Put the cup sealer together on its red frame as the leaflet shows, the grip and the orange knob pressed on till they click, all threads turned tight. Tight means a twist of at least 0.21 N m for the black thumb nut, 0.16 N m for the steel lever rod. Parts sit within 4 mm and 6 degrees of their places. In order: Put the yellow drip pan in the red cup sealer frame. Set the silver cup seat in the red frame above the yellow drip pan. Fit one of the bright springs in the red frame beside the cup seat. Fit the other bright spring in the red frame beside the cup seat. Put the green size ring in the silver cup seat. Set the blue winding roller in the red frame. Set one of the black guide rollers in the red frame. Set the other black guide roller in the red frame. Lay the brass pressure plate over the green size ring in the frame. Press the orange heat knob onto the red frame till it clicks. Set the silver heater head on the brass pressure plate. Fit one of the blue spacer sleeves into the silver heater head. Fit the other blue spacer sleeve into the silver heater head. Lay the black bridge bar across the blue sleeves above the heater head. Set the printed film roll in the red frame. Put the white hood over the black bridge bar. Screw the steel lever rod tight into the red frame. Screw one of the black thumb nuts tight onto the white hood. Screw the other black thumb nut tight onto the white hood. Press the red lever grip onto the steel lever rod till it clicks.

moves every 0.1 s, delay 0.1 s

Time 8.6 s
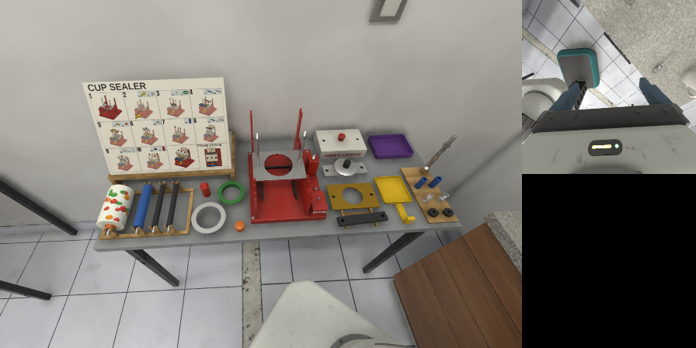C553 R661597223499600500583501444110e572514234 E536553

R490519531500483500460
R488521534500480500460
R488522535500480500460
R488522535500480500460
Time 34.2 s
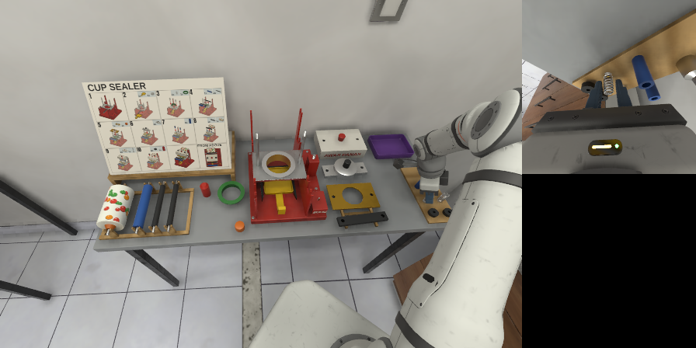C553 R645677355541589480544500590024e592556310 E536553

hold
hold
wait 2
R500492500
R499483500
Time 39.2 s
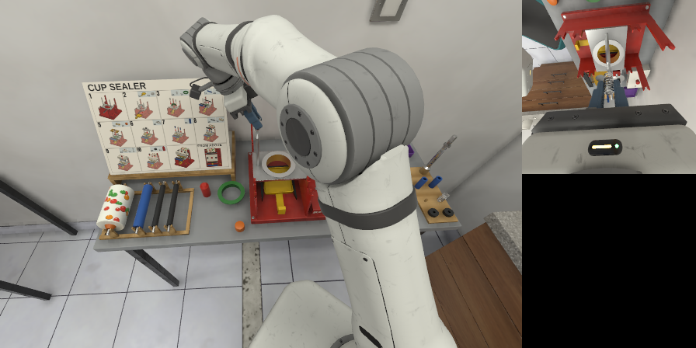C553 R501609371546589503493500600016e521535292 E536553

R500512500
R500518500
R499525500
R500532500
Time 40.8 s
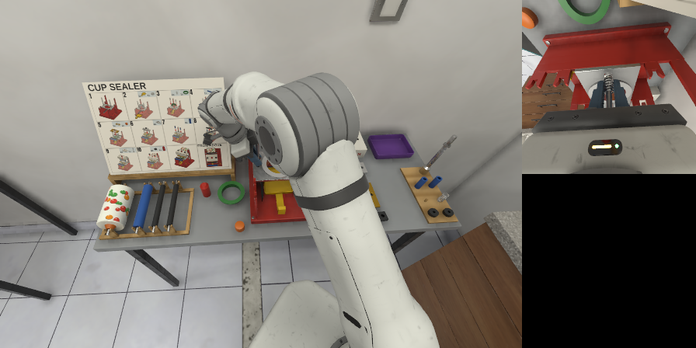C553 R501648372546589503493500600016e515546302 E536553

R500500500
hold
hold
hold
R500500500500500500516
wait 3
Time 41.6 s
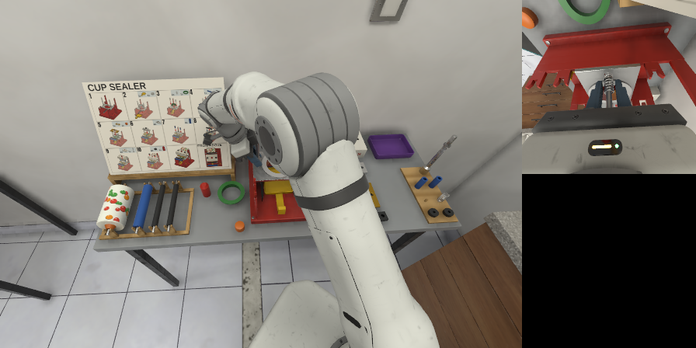C553 R501648372546589503493500600027e515546302 E536553

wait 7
R499499500
hold
hold
hold
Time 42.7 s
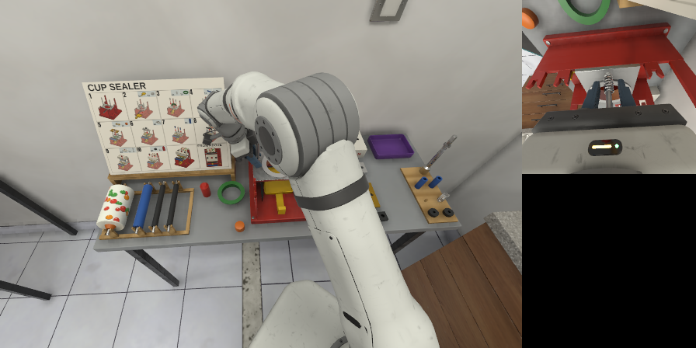C553 R500648372546589503493500600032e514546302 E536553

R497494500
R492486499
R486478497501499501500
R481476494501498502503
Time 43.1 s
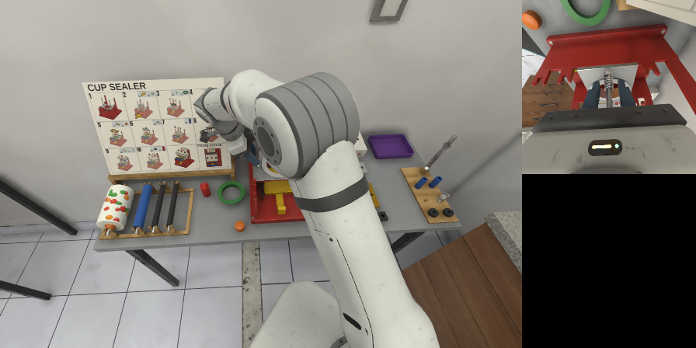C553 R498644371546589503492500600032e514546301 E536553

R481482488502497502500
R484491482503495502500
R496496476504495502500
R510497472504496501500
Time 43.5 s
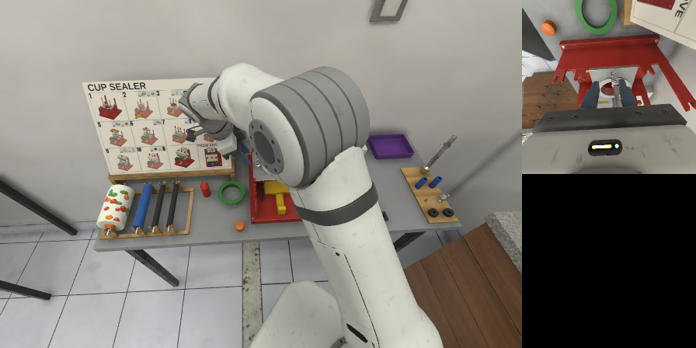C553 R491638366543590509487496599035e513541295 E536553

R527497472503498500500
R540498475502499499500
R550500484501501498500
R555502492499502498500
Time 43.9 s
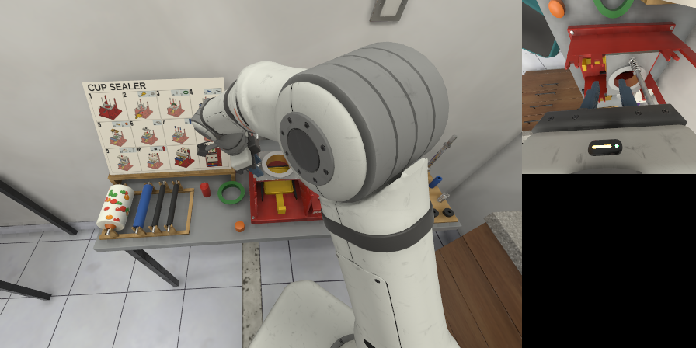C553 R501637356542590514484492598035e520531285 E536553

R557504498498503499500
R558506500498503499500
R557506501498503499500
R556507501497502499500
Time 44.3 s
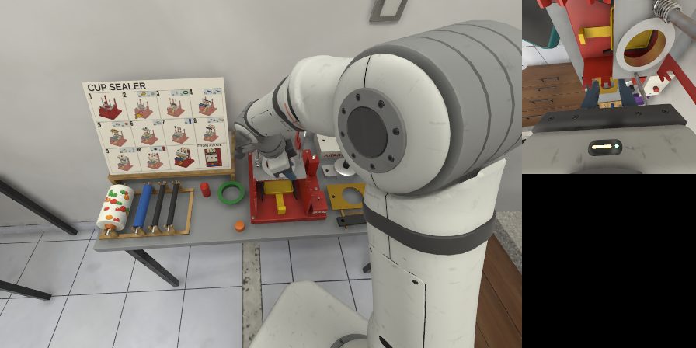C553 R527639354544589511488494599035e530526284 E536553

R556507501497502499500
R556508500498502499500
R556509501499502499500
R556509500499502499500
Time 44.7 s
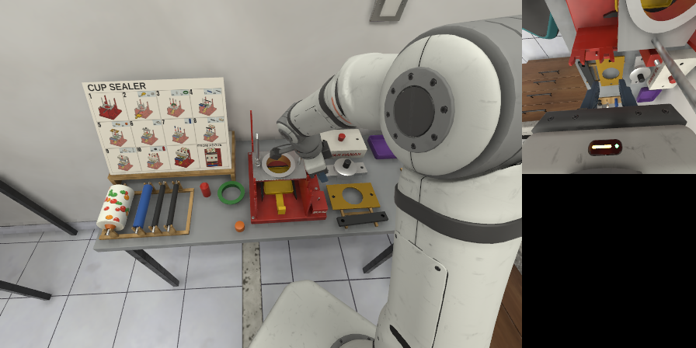C553 R548642354545589506490498600035e540526285 E536553

R556510500
R556510500499501500500
R556510501
R556510501
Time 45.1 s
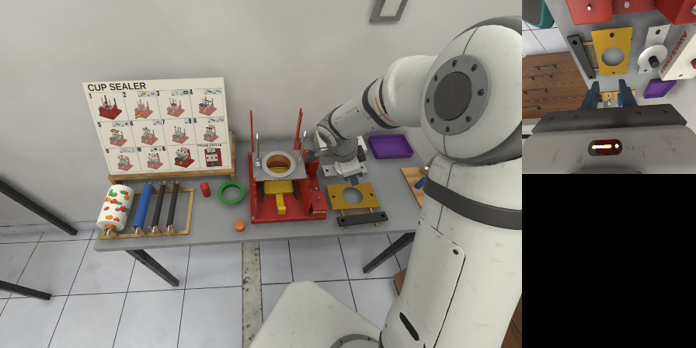C553 R574647355545589504493500600035e550526288 E536553

R555511501500500499500
R555511501
R556511501
R556511500
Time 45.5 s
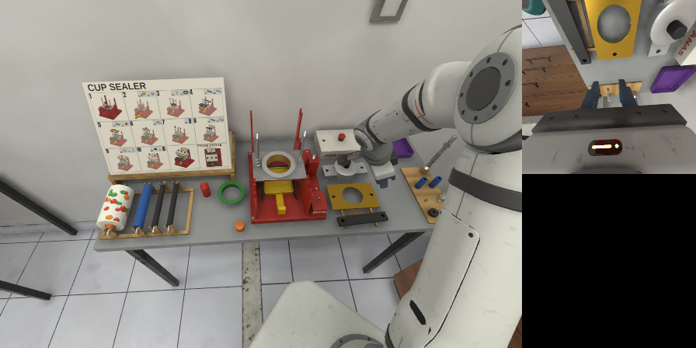C553 R597651355545589503493500600035e560529292 E536553

R556511500
R555510501
R555510501
R556510500
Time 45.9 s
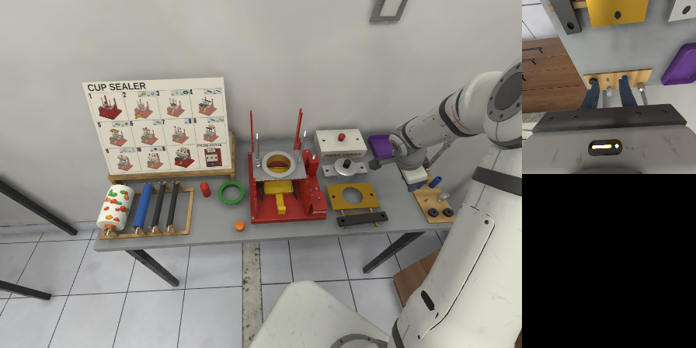C553 R620656356545589503493500600035e572533295 E536553

R556511500
R556511501
R554510501
R550510501
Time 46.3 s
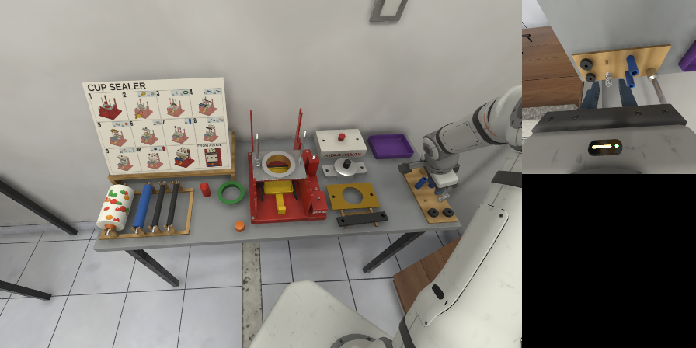C553 R644661356545589503493500600035e585539298 E536553

R539507500
R526505500500500499500
R512501500
hold
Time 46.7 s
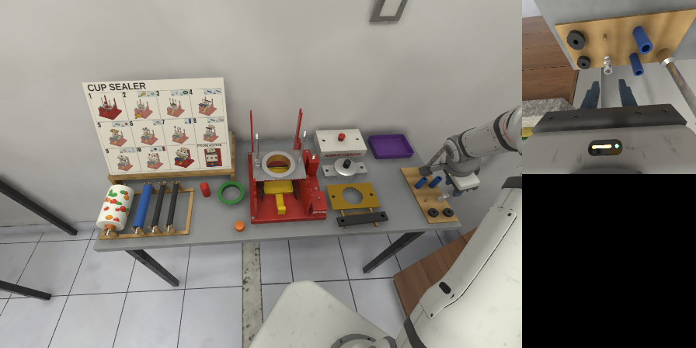C553 R658664356545589503493500600035e595546299 E536553

hold
hold
R499508500
R499518500
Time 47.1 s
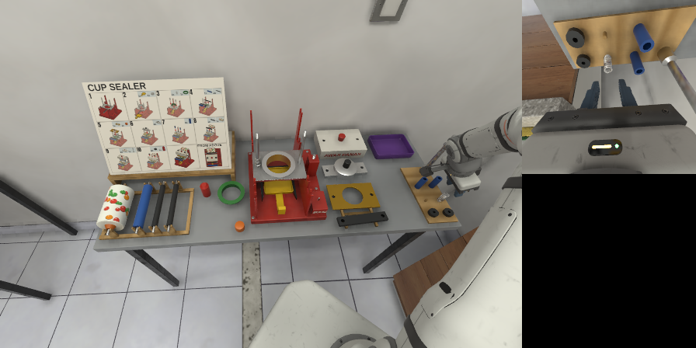C553 R659664356545589503493500600035e595546299 E536553

R500526501
R500528501
R500522500
R500513500
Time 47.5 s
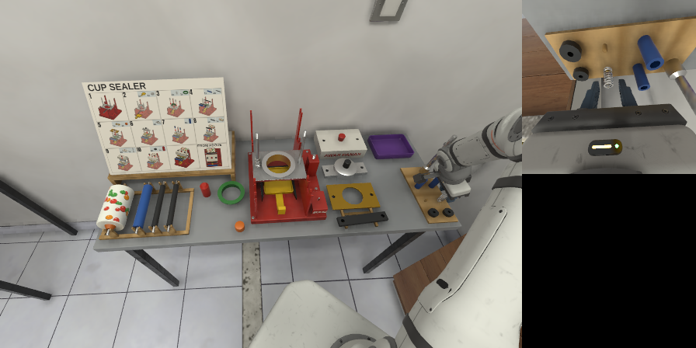C553 R658675356545589503493500600035e598551303 E536553

R500505500
hold
hold
R500500499500500500473
hold
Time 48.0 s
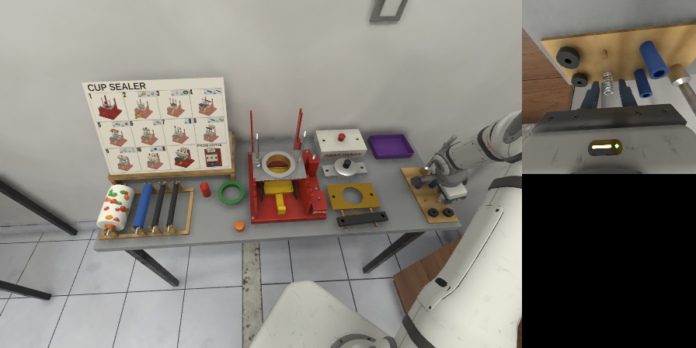C553 R658677356545589503493500600035e598553304 E536553

hold
R500499500
hold
hold
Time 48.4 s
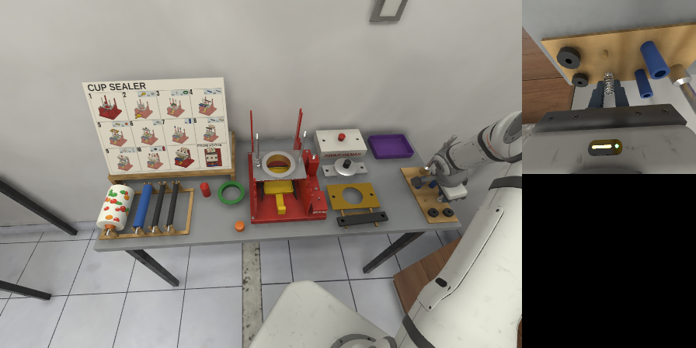C553 R658677356545589503493500600017e599553304 E536553

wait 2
R500491500
R499482500
R494473500
R488469501
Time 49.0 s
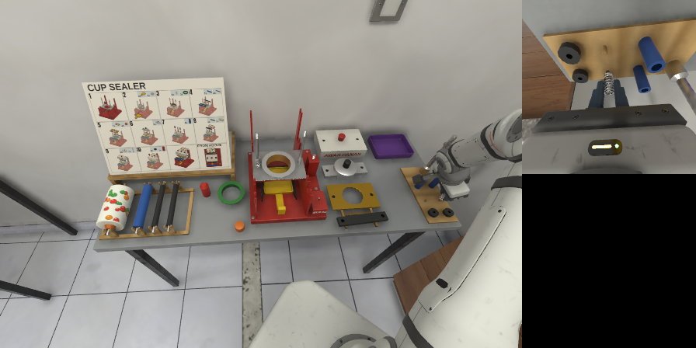C553 R658673356545589503493500600017e597551303 E536553

R475469504
R463473505
R454475507
R450474507
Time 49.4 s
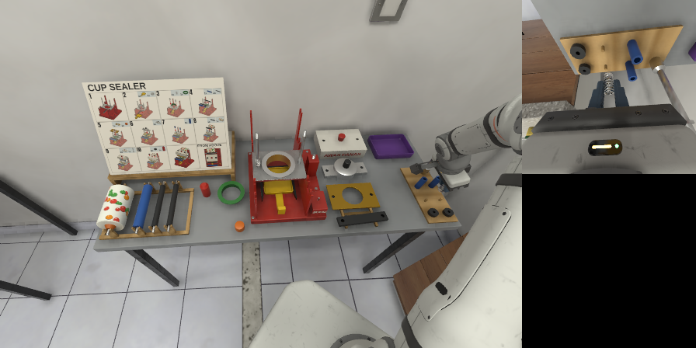C553 R649661358546589503493500600017e589542299 E536553

R448474507
R448474507500500500500
R449475508500500499500
R449475508
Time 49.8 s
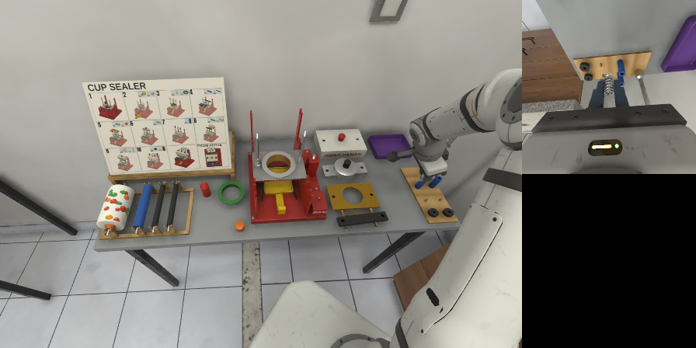C553 R631652360546589504493500600017e576534295 E536553

R448474507499501498500
R448474507499501498500
R449475507
R449475507500500499500
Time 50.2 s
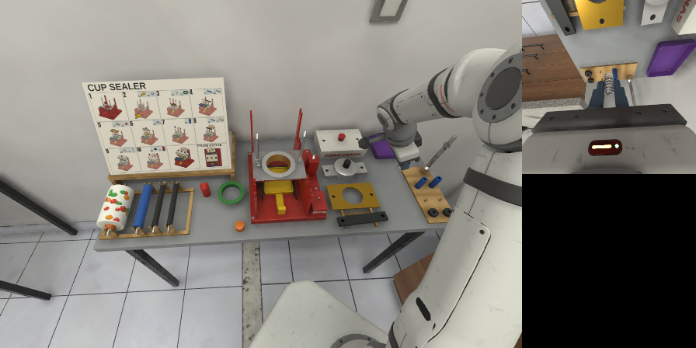C553 R606640363549587503493501600017e564529291 E536553

R449475507
R448475508
R448475508
R448475507
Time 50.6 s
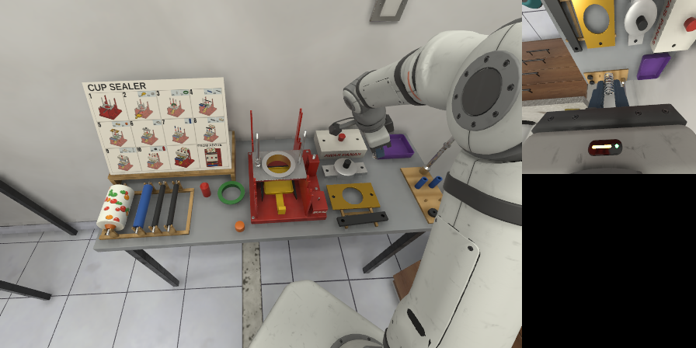C553 R585629366550587503493501600017e554526288 E536553

R448476507
R447477508499500501500
R447478508499500502500
R447479508500500503500
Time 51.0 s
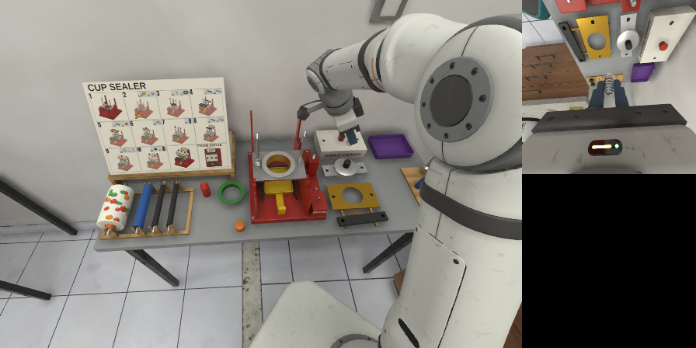C553 R563619369550587503493501600017e546525286 E536553

R448480508501500503500
R450481508501500503500
R461486507
R475491505500500502500
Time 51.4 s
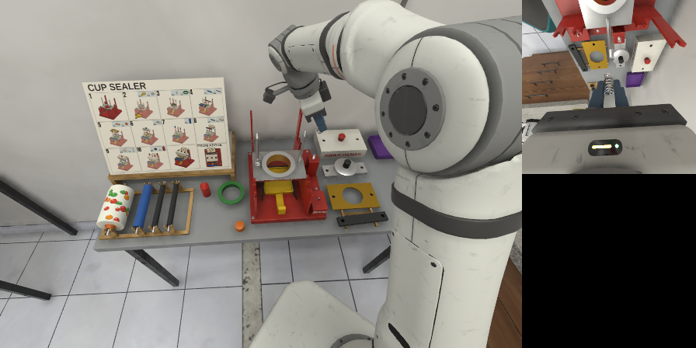C553 R541610373547588503493500600017e539526287 E536553

R489496502
R496498500
hold
hold
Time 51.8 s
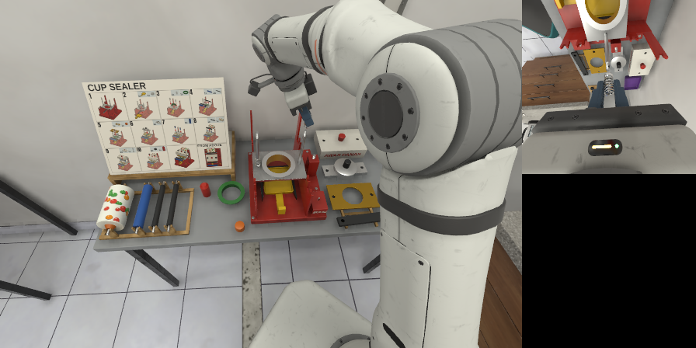C553 R534608374545589503493500600017e536528288 E536553

R501505501
R501511501
R500519500
R500525500
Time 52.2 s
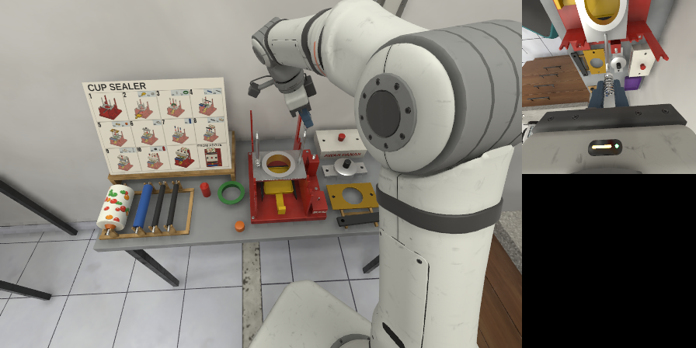C553 R534610374545589503493500600017e536528289 E536553

R500531500
R500536500
R500538500
R500538500
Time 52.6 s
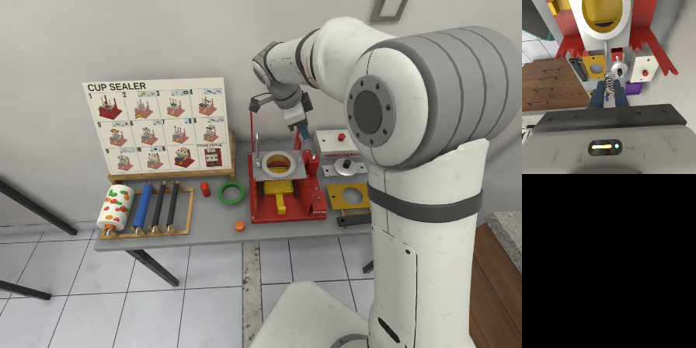C553 R534622374545589503493500600017e535531292 E536553

R500537501
R500538500
R500533500
R500527500
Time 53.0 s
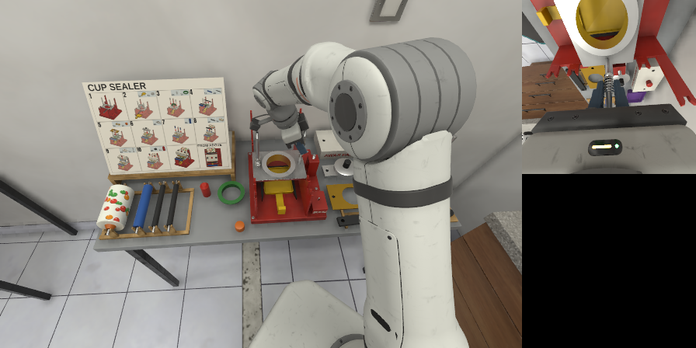C553 R534638374545589503493500600017e533535298 E536553

R500519500
R500513501
R500506500
hold
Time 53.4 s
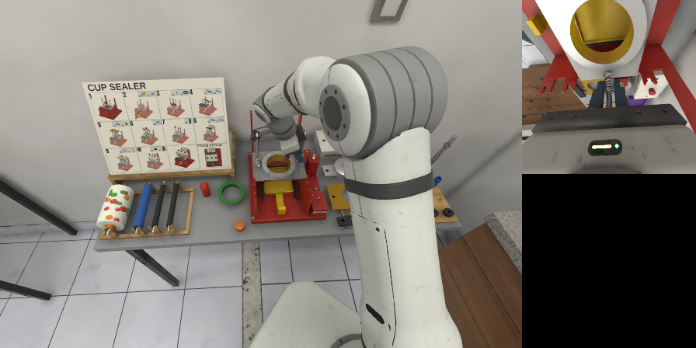C553 R534647374545589503493500600017e532539302 E536553

hold
R500500500500500500515
hold
hold
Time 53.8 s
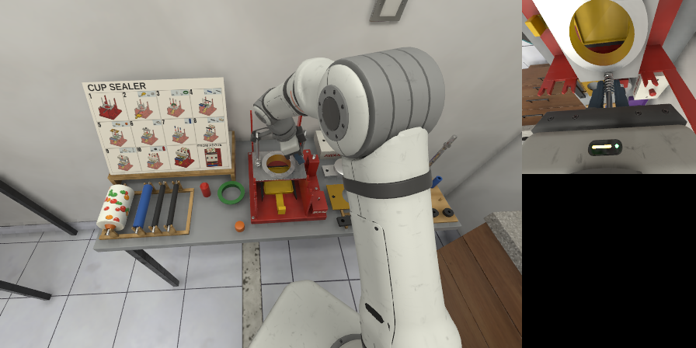C553 R534648374545589503493500600018e532539302 E536553

R500499500
hold
hold
hold
R496493500
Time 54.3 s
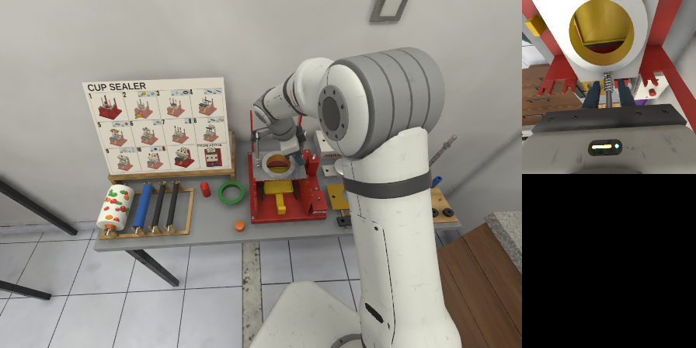C553 R534648374545589503493500600032e532539302 E536553

R492485499
R486474497500501501500
R482468494501503503503
R478468489502508507500
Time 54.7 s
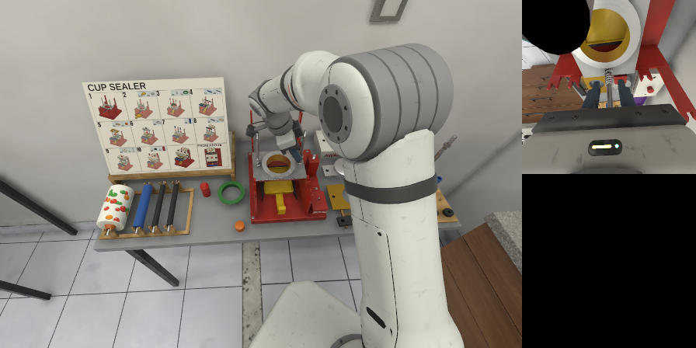C553 R530640373544590503494500600032e531537299 E536553

R475473483502512510500
R469481477502515510500
R462490472503516508500
R458498470503517507500
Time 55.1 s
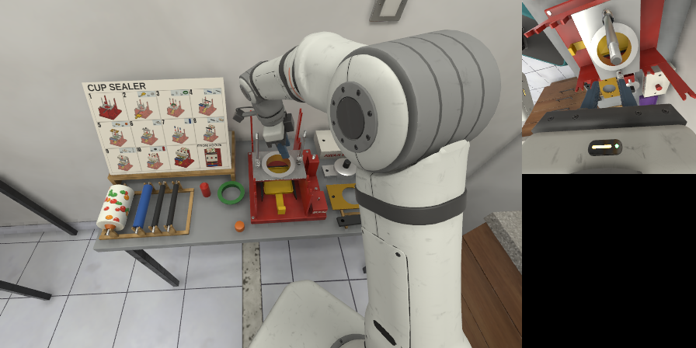C553 R518630365533594499512496599035e531531291 E536553

R457503472503517507500
R458509478504517507500
R458516485504516506500
R462525493502516506500
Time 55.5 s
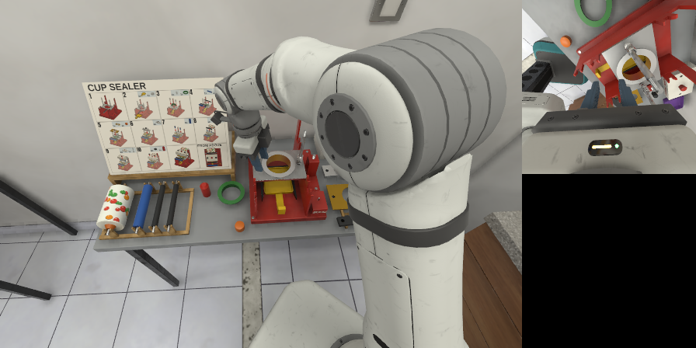C553 R503632356525597498534493594035e527529286 E536553

R468532500501517507500
R473537506501517508500
R476539509502517508500
R478541511502517507500
